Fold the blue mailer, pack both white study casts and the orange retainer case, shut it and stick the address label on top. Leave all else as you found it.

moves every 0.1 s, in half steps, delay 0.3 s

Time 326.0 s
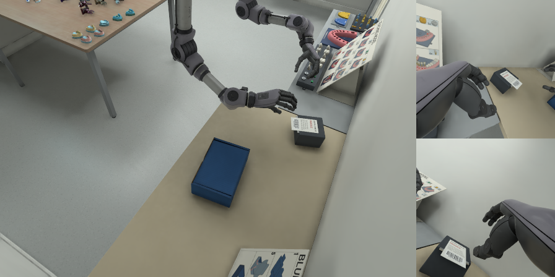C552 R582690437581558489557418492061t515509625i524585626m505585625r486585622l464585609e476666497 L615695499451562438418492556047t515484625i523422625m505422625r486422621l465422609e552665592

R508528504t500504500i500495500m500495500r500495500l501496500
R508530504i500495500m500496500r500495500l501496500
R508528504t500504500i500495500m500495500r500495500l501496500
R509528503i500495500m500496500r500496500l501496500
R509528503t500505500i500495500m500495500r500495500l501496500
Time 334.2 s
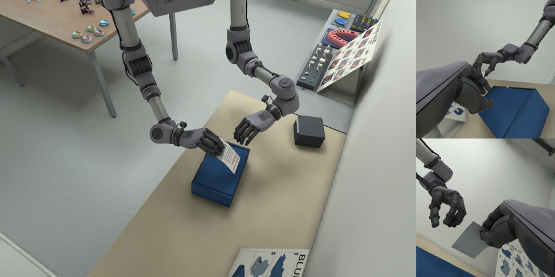C552 R513688382584542466539409484000t515542623i521552625m505553625r489548621l471549610e433666468 L533695400452582469569557545017t515469624i522437625m505438625r488437621l468436609e535664492

R501538502 L474516445
R495532504 L485510467
R487530506 L493504485499500498500
R483530507t502513495i499488495m500494497r500499500
R482530508 L499504496
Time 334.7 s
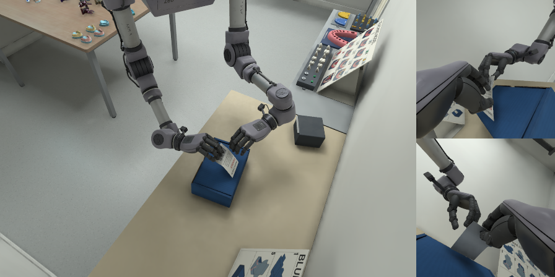C552 R513697383584542466539409484000t515542623i521552625m505553625r489548621l471549610e434666466 L528698390451582469569558545017t515469624i522437625m505438625r488437621l468436609e532661482

R483528506501500504500 L490520474
R485528505503500510500 L480534452
R489526504507500517500 L479540448
R492524502509500522500 L485538461
R497514503507500517500 L491534480
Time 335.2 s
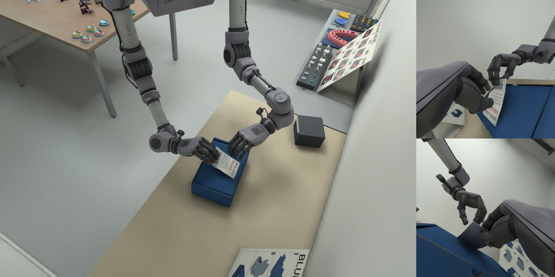C552 R509705385584543466540410484000t515542623i521552625m505553625r489547621l471549610e433666464 L527701386452582469569557545017t515469624i522437625m505438625r488437621l468436609e532659479

R496506501 L498528492
L500522500
L503518501
Rt503514495r500499499 L498518501
L498520501
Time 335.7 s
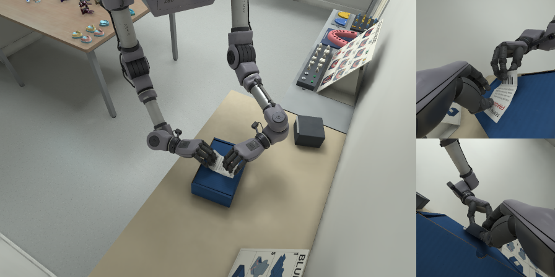C552 R507710386577555468551416479000t515542623i521552625m505553625r489547621l471549610e430666466 L523710378452582469569557544017t515469624i522437625m505438625r488437621l468436609e534654468

L496518501t498508502
Lt498511503
Lt497515504
Lt497517505
Lt496519505
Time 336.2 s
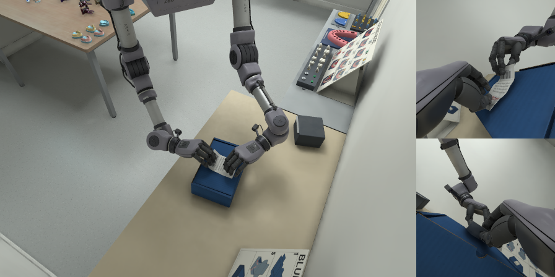C552 R507710386577555468551416479000t516542623i521552625m505553624r489547620l471549610e430666466 L524712377452582469569557544007t517459621i522437625m505438625r488437621l468436609e536652467

Lt496521505
R501500502 Lt495523505
Lt495524505
R501502502 Lt494526505
R501502502 Lt494527504
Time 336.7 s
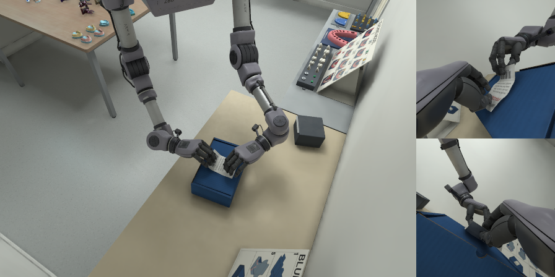C552 R507710386577555468551416479000t516542623i521552625m505553624r489547620l471549610e430666466 L524712377452582469569557544008t517460622i522437625m505438625r488437621l468436609e536652467

Lt493529504
L496516506t493530504
Lt493531503
Rt501507498i500494498m500497499 Lt493532503
Rt499500500i500499500m500499500 Lt492532502
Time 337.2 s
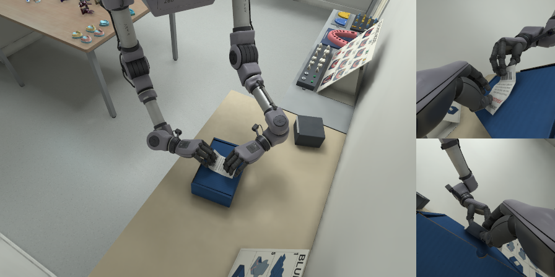C552 R507710386577555468551416479000t515542623i521552625m505553624r489547620l471549610e430666466 L524712377452582469569557544009t517462623i522437625m505438625r488437621l468436609e536653467

Rt500499500i500501500m500501500r500501500l500501500 Lt492533502
Rt500499500 Lt492534502
Rt500499500i500501500m500501500r500502500l500502500
Rt500498500i500501500m500502500r500502500l500502500 Lt492534502
Rt500494500i501505500m500505500r500505500l499505500 Lt492535502
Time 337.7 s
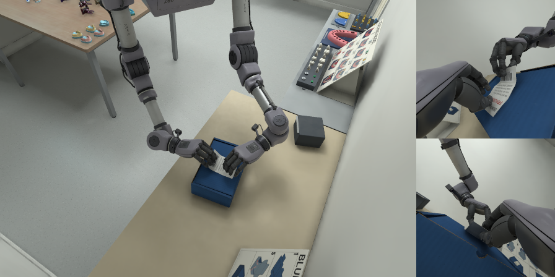C552 R507710386577555468551416479000t515541623i521554625m505554625r489547620l471550610e430666466 L523711377452582469569557544011t516464623i522437625m505438625r488437621l468436609e536653467

Rt500491501i501507500m500506500r499509501l498508500
Rt500490501m500505500r499512501l498510500
Rt500491501m500503500 Lt492535502
Rt500493500l499505500
Ri500501500 Lt492536502
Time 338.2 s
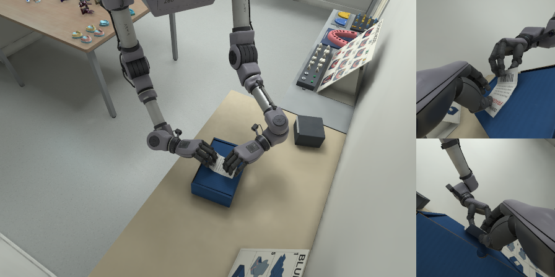C552 R507710386577555468551416479010t515534624i522559625m505559625r489555621l470556610e430666466 L523711377452582469569558544012t516465623i522437625m505438625r488437621l468436609e536653467

R497498503t500498500
R489498506t500500501
R482498508t500505499i500497499r500498500l500498500
R478496509t501513497i500494498m500498499r501494500l501494500 Lt491536501
R473494513t500511497i500495499r500495500l501495500 Lt491537501
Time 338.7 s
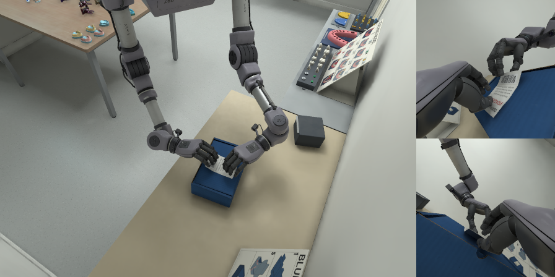C552 R508709386578555468551416479020t515526624i522562625m505561625r488562621l469563610e430666466 L523711377452582469569558544013t516465623i522437625m505438625r488437621l468436609e536653467

R465494515501498502500t500506499i500499500m500501500r500499500l500499500 Lt492536501
R460490519501498504500t500501500i500505501r500505500l499505500
R461482517502500508500t500501500i501506501m500503501r499506500
R467480515504500507500t500501499m500502501l499505500
R476484510504500505500t500503499 Lt489538501
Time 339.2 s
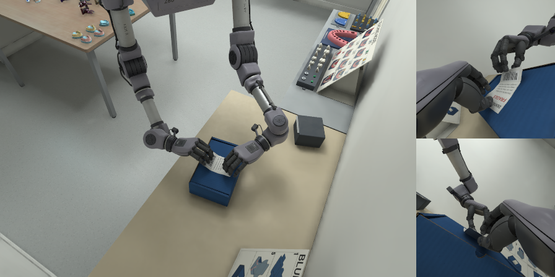C552 R503709387577555469551416480014t515530625i521557624m505560624r488558621l470559610e427666468 L523711377451582469569558544013t517466623i522437625m505438625r488437621l468436609e535653467

Rt500505498r500501500
R489496506
Rt500502499
hold
hold
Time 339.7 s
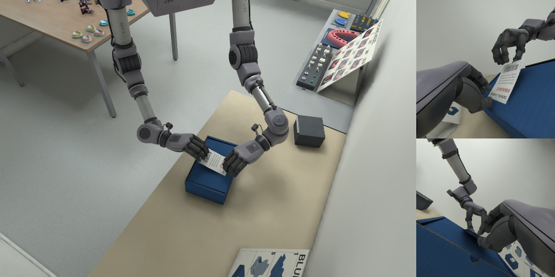C552 R498706389575559470554419478017t515531624i522563625m505563625r488563621l468565610e421666472 L523711377451582469569558544014t514466623i522437625m505438625r488437621l468436609e536653467

Lt493536501
L501520508500500500500
Rt500499501 L501508508497498505500t494536501
R499502503 L499496509495498510500
R499508504t500499501 L490488514494498513500t495534501
R501514504t500499500 L480484521495498512500t497528500
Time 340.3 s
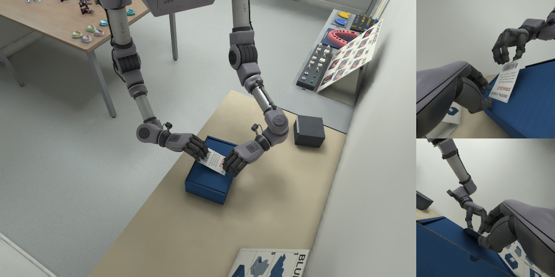C552 R498706389575559470554419478016t515532624i522563625m505563625r488563621l468565610e421666472 L523711377451581468568558544014t514467623i522437625m505438625r488437621l468436609e536653467

R499516503500498500500 L462492527495500510500t499521500
R497516503 L454502527497500509500t502512500
Rt501499500 L462518520t505503501
L477530514t507497501
L485536511503502501500t510493501
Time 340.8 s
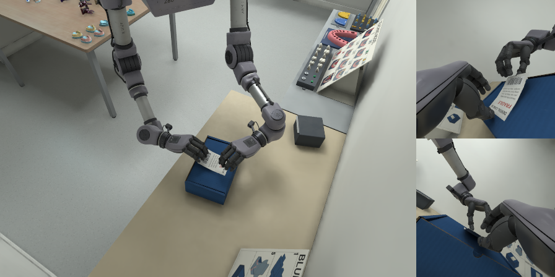C552 R498708389575559470554419478017t515531624i522563625m505563625r488563621l468565610e421666471 L519706379445575464562566542037t507490625i522437625m505438625r488437621l468436609e532656472

L485538511t511493501
Rt501496502 L480538509503500503500t511494501
L482536508504500501500t511498501
Rt501490503 L485534511t510502502
Rt501488503 L487532513504500501500
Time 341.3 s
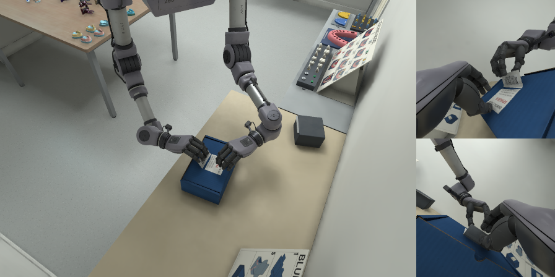C552 R498708389576558470554419479012t515536622i522563625m505563625r488563621l468565610e421666471 L516709381446575463563566541021t510474624i522437625m505438625r488437621l468436609e530657474

Rt501487503 L489526512t506512503
Rt501487503 L490518509502500499500t502517504
Lt500522505
Rt500493501 L494514508t498525505
R494504506501502502500t500493500i500501500m500501500r500501500 Lt495518505i500501500m500501500r500501500l500502500
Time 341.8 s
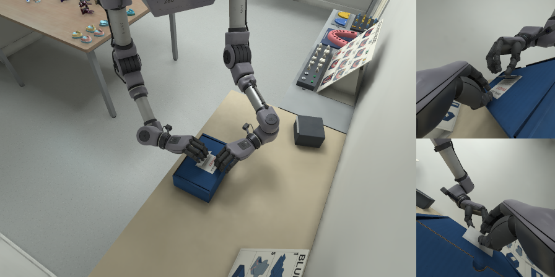C552 R498709389576558470554419479015t515533624i522563625m505563625r488563621l468565610e421666471 L515713381446577465564564543003t521456621i522437625m505438625r488437621l468436609e530657473

R492502509501510502500t500492500i500502500m500502500r500502500l500502500 Lt494511503m500500501r500505500l501504500
R489500510501516502500t500493500i500501500m500501500r500501500l500501500 L497514509t495500500i500506498m500502499r501506500l501505500
R487500511501514502500t499490501i500502500m500502500r500502500l499502500 Lt497488495i499512496m500506498
R485500511t499489501r500502500 Lt499485493i499514495m500507497r500502500
R485502511t499487501i500502500m500503500l500502500 Lt501479488i499516493m500508496
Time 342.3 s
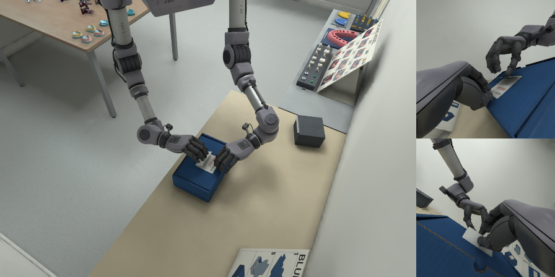C552 R498708389574558467554419477019t516531624i522564625m505564625r488565621l468566610e421666472 L515713381447577465564564543002t520455620i522438625m505438625r488439621l469439609e530657473

R482502510t500492501i500502500m500502500r500502500 L497502497t502478486i499517492m500506497
R485500507t500502500l500502500 Lt503478486i499518492
R487502506t500505500 Lt503479486
R491502505
hold
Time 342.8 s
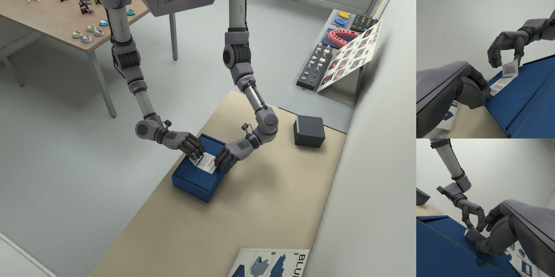C552 R494708392572559464553419474032t515520625i522567625m505567625r487567621l468568610e420665477 L515715382447577465564564543000t517448618i521442624m505444622r488443621l469441609e531657473

L500500500
hold
hold
L500504500
R498500501 L500508500
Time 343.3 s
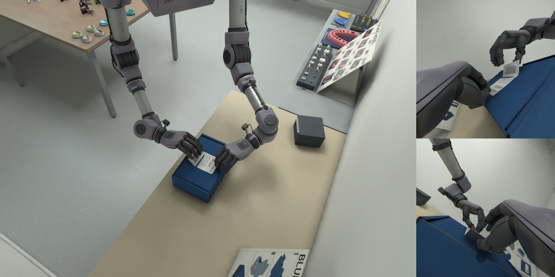C552 R492708392572559464553419474027t515525625i522567625m505567625r487568621l467569610e418664478 L515714382447577465564564543000t516447617i521442624m505444622r488443621l469441609e531657473

R491500505 L500512500t504481487
R480500511t500501500l500499500 L500514500502500499500
R475500512 L498514501t503483489i499516493m500504499
R473498513t500502500i500499500m500498500r500499500l500498500 Lt502487492i499514494m500503500
R475496512t500505499r500498500 Lt502492495i499511495m500501500
R476494512t501509498i500496499m500497499 Lt501497498i499508497m500500501
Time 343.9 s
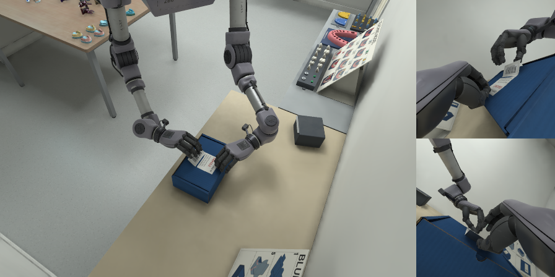C552 R491708394572559464553419474027t515526625i522567625m505567625r487568621l467569610e417664479 L515715382446576465564564542000t516447617i521442624m505444622r488443621l469441609e531656472

R486496509t500501500i500499500m500499500 Lt500501501i500506498m500499502
Lt500506503i500503499m500497503
Lt499511505i500501500m500496503
Rt500498500m500501500 Lt499513505i500499500m500496503
R499500498t500501500i500499500m500498500r500499500l501497500 Lt498512505i500501500
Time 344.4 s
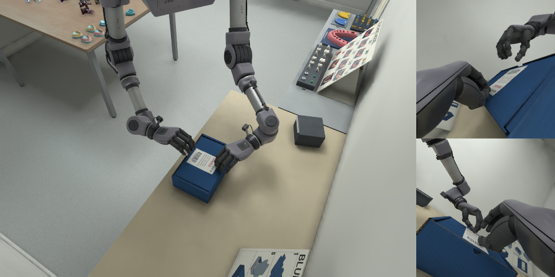C552 R485707396572559464553419474017t516532623i522565625m505565625r488566621l468567610e412662482 L515715382446576465564564542000t516448617i522441624m505443621r488443621l469441609e531656472

R511496488507502508500t500503500m500499500r500498500 Li500502499
R524494476511504515500t501510498i500496499m500497499r500497500 Lt498510504i500504499
R536496467509506516500t500501500i500498500m500499500 Lt498509504m500501499
R539506471506504511500t500506498i500497499m500498499 Lt499508504i500504499
R526514483t501511496i500494498m500496499 Lt499507503i500505498
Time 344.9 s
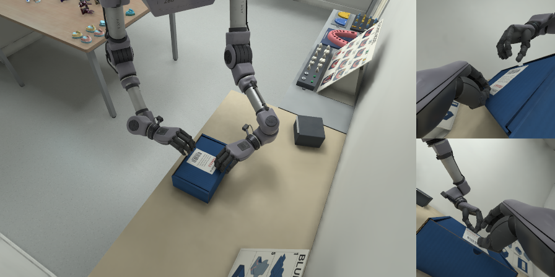C552 R486707396571561465554421473020t515530624i522565625m505564625r488565621l468565610e412662482 L515715382446577465564564543000t518448617i522439625m505439625r488443621l469441609e531656472

R511518494t500497501i500500501m500500501 Lt499506503m500501500
R498518501i500502501m500501501 Lt499505503i500506499m500502500
R496514501 Lt499504502i500506498
R498510501 Lt499503502i499507498m500502499
R498510501 Lt499502501
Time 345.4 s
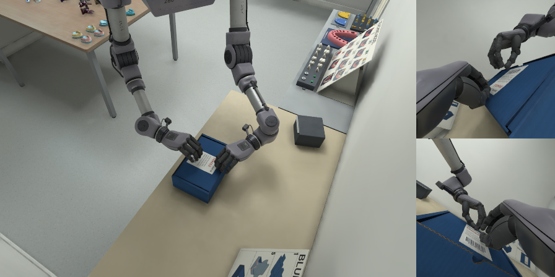C552 R493709390565568466560427467004t516541622i522559624m505561624r488563621l468564610e418664478 L515715382447577465564564543000t518448617i522440624m505440624r488443621l469441609e531656472

R498510501 Lt499501501i499507498m500503499
R498506501t499495501 Lt499500500i499508497
R499494503t499493501
R502482499t499492502 Lt500499499i499509497m500504499
R514478491t499493501 Lt500498499i499509497
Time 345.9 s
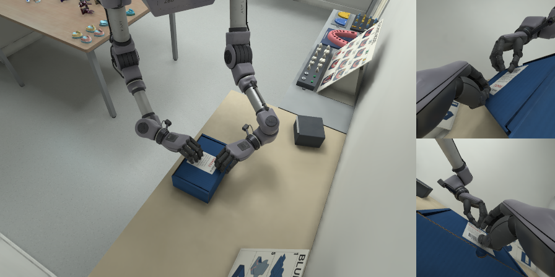C552 R493712390565568466560427468012t516536623i522563625m505563626r488563621l468564610e418664477 L515715382446577465564564543000t518447617i522440624m505440624r488443621l469441609e531656472

R528480483t500499500 Lt500497499i499510497
R539492479t500502500 Lt500495498i499510496
R538504481 Lt500494497i499511496m500505498
R525510488t500502500 L497512503
R507514496 Lt501493496i499512495
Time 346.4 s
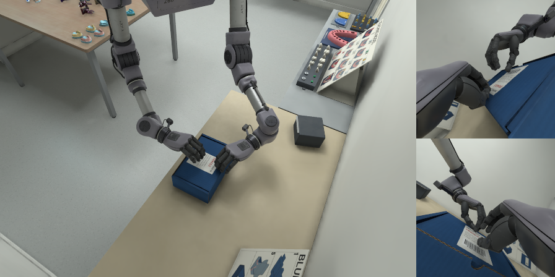C552 R496708388565568466560427468019t515528625i522563625m505563626r488563621l468564610e419665477 L515715382446577465564564543000t518448617i522441624m505440624r488443621l469441609e531656472

R498514501 Lt501492496
R498512501 Lt501491495i499513495m500506498
R500512500 Lt501490495
R498512501 Lt501489494i499514495
R500510500t500496501 L497508503t501488493i499514494
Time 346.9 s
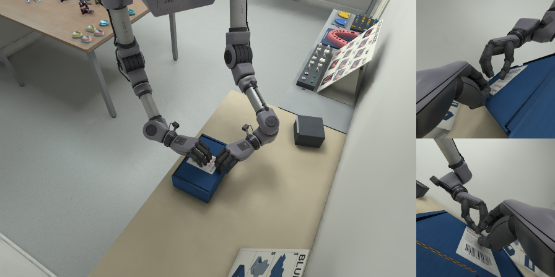C552 R501710386565568466560427467016t515532624i522563625m505563626r488563621l468564610e425666473 L515715382446577465564564543000t517448617i522441624m505440624r488443621l469441609e532656472

Rt499493501 L497504503t502487492i499515493m500507497
Rt499491502 L497500503
Rt499490502 L499494504t502486491i499515493m500507497
Rt499489503 L513482502t503485490i499515493
Rt498488503 L527472500t503486491i499514494
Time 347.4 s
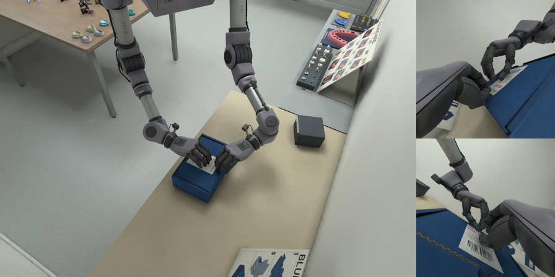C552 R501712385565568466560427467010t516537623i522563625m505563626r488563621l468564610e425666473 L515715382446577465564564543000t517448617i521441624m505441624r488443621l469441609e531656472

Rt498486503 L536466501m500503499
Rt497485503 L531466505t499519508i500498502m500496503r500497500l499497500
Rt497485503 L526468508
Rt497484503 L522470510t499519506i500497501m500495502r500496500l499497500
Rt497484502 L523476514t499515503i500497501m500496501r500497500l499497500
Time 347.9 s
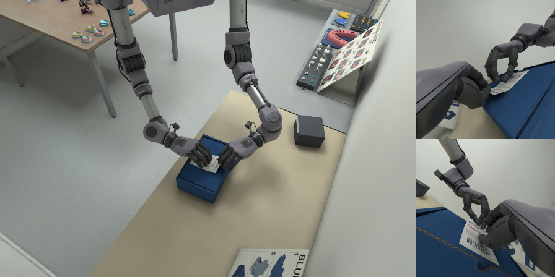C552 R501712385565568466559427467011t516536623i522563625m505563626r488563621l468564610e425666473 L518711382447577466564563543000t516447617i521442624m505444622r488443621l469441609e532657474

Rt497483502 L519478513t500504500i500499500m500500501r500501500l500501500
Rt497483502 L511486507t500502500i500498500m500498500r500499500l500499500
Rt497482502 L503494503r500499500l500499500
hold
R497508503t497481503
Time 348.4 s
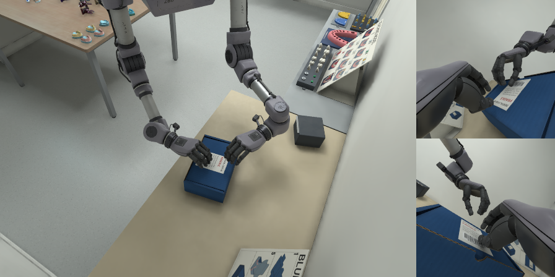C552 R501711385565568466559426467013t515534623i522563625m505563626r488563621l468564610e425666473 L524704385447577465564564543016t515470625i522439626m505439625r488438621l469437609e533659478

hold
Rt497481503
Rt497481503
Rt497480502
L499500503
Rt497479502
hold
Rt496479502
hold
Rt496478502
